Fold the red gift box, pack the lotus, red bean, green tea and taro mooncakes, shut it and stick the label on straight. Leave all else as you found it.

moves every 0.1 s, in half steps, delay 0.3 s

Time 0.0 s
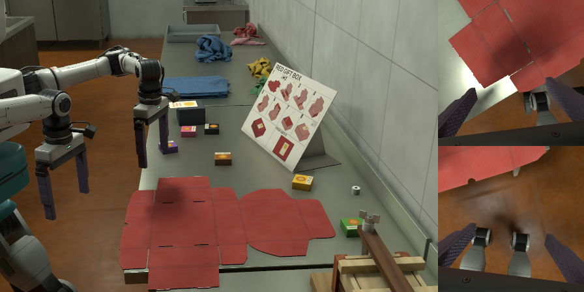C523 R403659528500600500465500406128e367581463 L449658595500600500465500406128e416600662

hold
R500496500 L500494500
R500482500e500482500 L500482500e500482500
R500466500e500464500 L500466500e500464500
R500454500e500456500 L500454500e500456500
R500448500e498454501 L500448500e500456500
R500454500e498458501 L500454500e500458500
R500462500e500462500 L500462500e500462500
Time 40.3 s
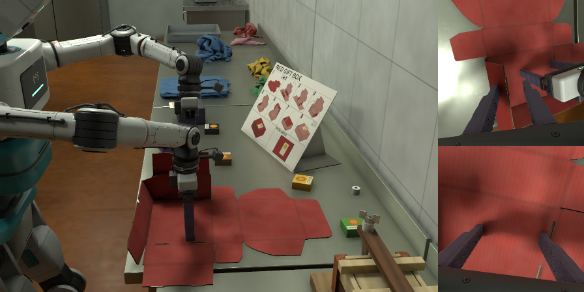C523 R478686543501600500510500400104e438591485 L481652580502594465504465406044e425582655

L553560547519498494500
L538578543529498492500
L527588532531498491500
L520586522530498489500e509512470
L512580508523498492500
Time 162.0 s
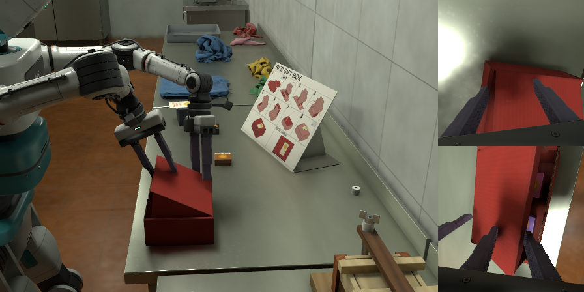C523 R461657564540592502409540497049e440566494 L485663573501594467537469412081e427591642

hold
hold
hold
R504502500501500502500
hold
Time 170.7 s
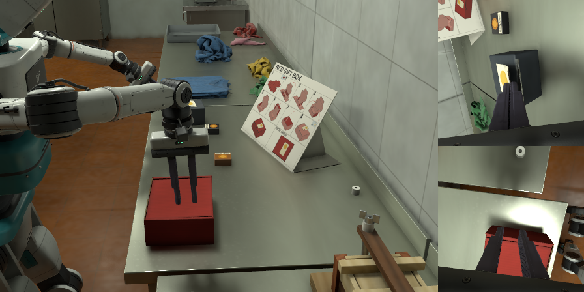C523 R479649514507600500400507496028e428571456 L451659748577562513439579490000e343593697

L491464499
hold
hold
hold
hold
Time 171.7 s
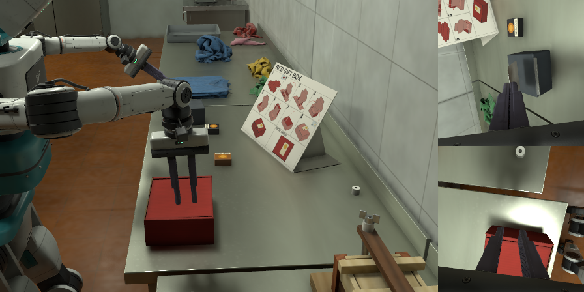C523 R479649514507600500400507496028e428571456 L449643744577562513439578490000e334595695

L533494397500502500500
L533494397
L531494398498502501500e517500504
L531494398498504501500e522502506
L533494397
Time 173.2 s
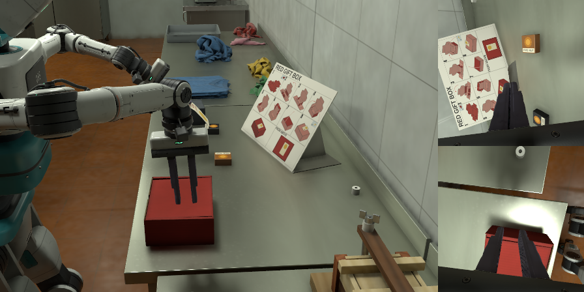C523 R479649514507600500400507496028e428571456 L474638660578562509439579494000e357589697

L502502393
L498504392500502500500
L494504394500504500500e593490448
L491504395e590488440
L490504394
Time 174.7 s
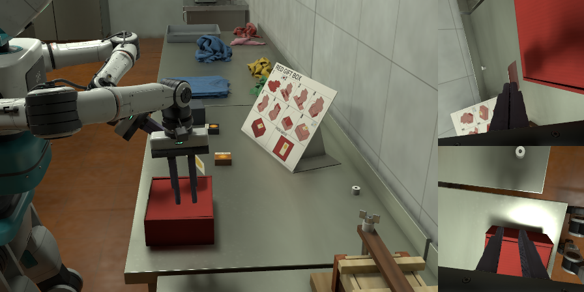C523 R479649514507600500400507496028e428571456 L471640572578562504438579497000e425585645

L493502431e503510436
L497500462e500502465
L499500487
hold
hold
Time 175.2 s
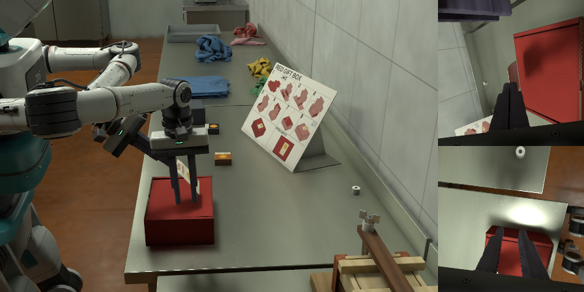C523 R479649514507600500400507496028e428571456 L469641548578562503438578498000e430587620

L500516500
L500530500
L497536499
R500502504 L496536500
R497506529501500502500 L489538500
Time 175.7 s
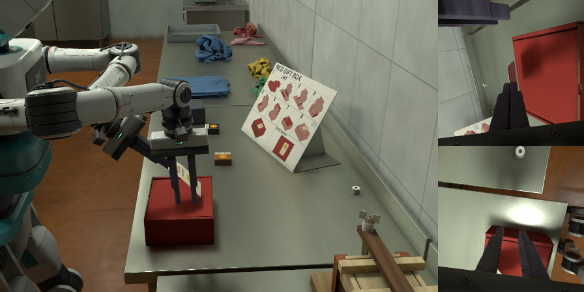C523 R479649514507600500400507496028e428572456 L469643547578562503438578498000e430588618

R496510558 L485534500
R494514583500500504500e535494561 L482534499
R493518596500500506500 L482534499
R493520601500500506500 L483536501
R493522596500500506500 L485534500
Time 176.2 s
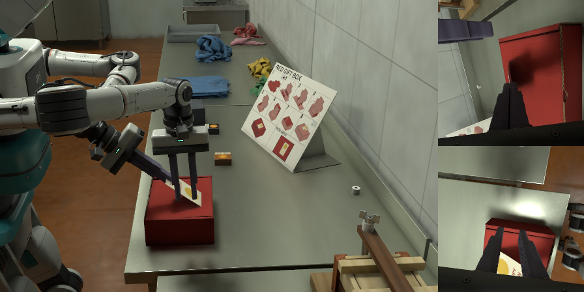C523 R478651523506600500400506496028e431572460 L466653547579562503438579498000e430594617

R495534571 L489534500
R498546542501500502500 L496530500
R500550515 L497518499
R499548503 L499506498
R498538501 L500500500
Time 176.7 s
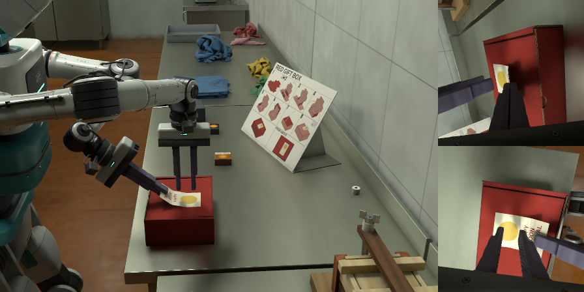C523 R476658546500600500400500497028e440574482 L463662547579562503438579498000e429600615

R500528500 L500500500500500500513
R500516500
R500516500
hold
hold
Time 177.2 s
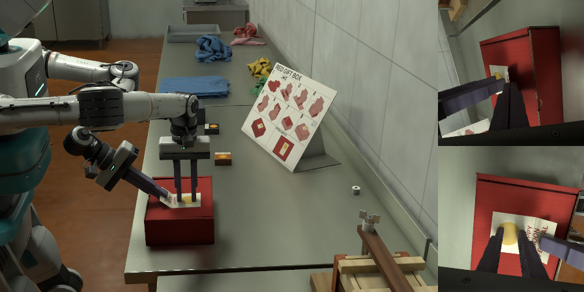C523 R476667548500600500400500497027e441580484 L462664547579562503438579498000e429601615

hold
L498498501
L489494500
L478486500500500500506e501488493
L467468499
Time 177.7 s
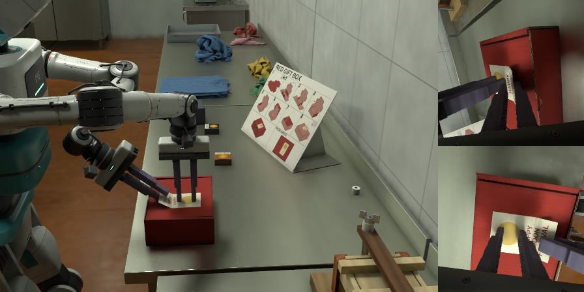C523 R476667548501600500400501497027e441580484 L462664547579562503438579498013e429601615

R500512500 L461454501501500502519
R497490499 L467452510500500504500
R491468499 L480458526499500507529
R468464501e491470484 L497470554499498513500
R445482497 L508482581500498520511
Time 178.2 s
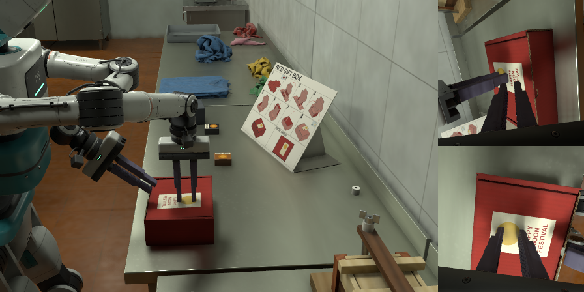C523 R476667548501600500400501497028e441580484 L454655547578562502438578498023e429598613

R454510498 L514488596499500524500
R476530499 L519488601500500526510
R491536499 L519488601500500526500e465474623
R497532499 L516488600500500526507
R500518500 L514488585500500522500
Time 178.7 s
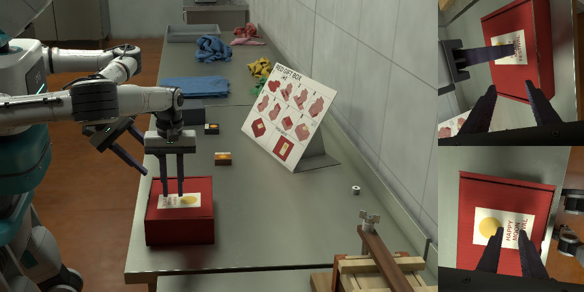C523 R467664547500600500400500497028e440575480 L454649566567575502425567497062e428593634

R500510500 L513492566499500518500
R500488500 L509496537500498511500
R501460497501500502504
R503438486499500498500
R502436469500500496514
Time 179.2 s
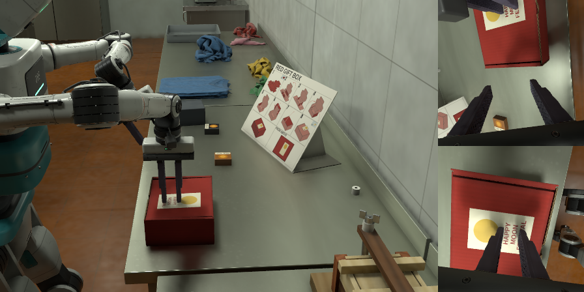C523 R466667547500600500400500497028e440577480 L458646589550587501413550497070e417588662

R506452443501500493500
R509468418501500491525
R510476405501500491500e458488420
R509478403500500489511e451492421
R509478403500500489500e446496423
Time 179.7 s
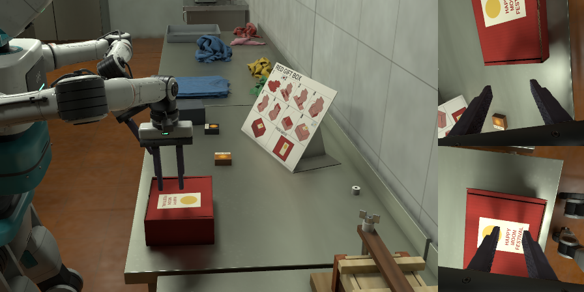C523 R468653538505600501400505497051e436571472 L458645590549587502413550497070e417588663

R510478405498500490506
R509480418499500492500
R508486436500500494500
R504492464498500496500
hold
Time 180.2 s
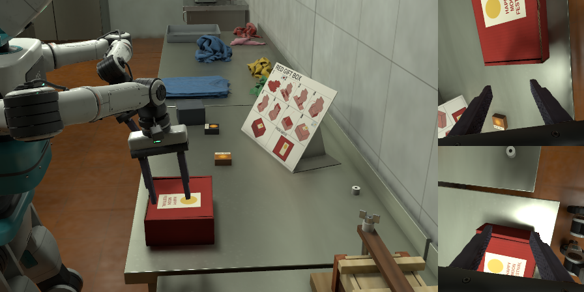C523 R470647511515599501401515497070e422569449 L458645589550587502413550497070e417588663

hold
hold
L500500500
hold
hold
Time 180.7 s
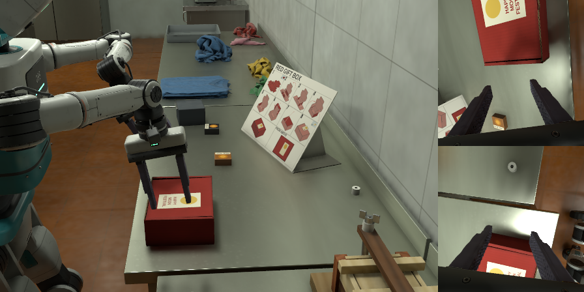C523 R471645505517599501402517496070e416571443 L458646589550587502413550497070e417588663

hold
hold
hold
hold
hold
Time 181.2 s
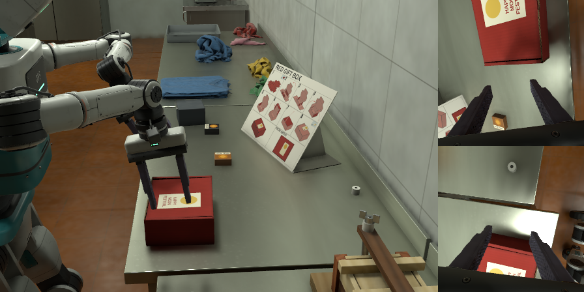C523 R471645505517599501402517497070e416571443 L458646589550587502413550497070e417588663

hold
hold
hold
hold
hold
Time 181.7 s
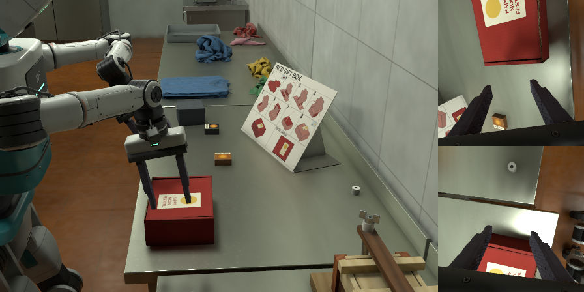C523 R471645505517599501402517497070e416571443 L458646589550587502413550497070e417588663

done
